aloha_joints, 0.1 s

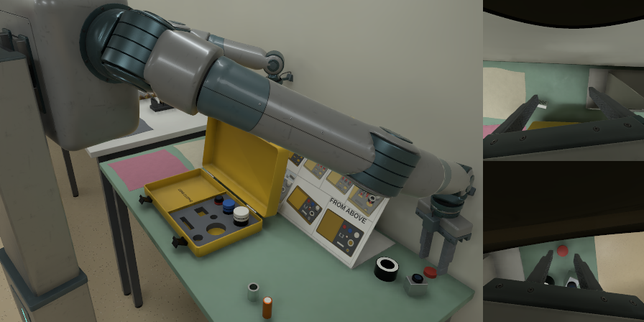R joints 53 55 -73 54 -101 61 -154, 627 -626 50, 9 -4 -100, -45 -89 -1, 53. L joints 78 8 -95 59 83 -78 52, 723 29 176, 0 0 -100, 0 -100 0, 128. Torso joints 911. Base. Camera -258 -808 743, 62 63 -47, 71 -70 1
[1.358, 0.142, -1.663, 1.023, 1.449, -1.356, 0.903, 1.00, 0.923, 0.956, -1.272, 0.945, -1.767, 1.071, -2.690, 0.41, 0.911, 0.000, 0.000, 0.000]

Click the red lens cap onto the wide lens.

[1.358, 0.142, -1.663, 1.023, 1.450, -1.357, 0.904, 1.00, 0.923, 0.927, -1.272, 0.895, -1.771, 1.056, -2.710, 0.41, 0.911, 0.000, 0.000, 0.000]
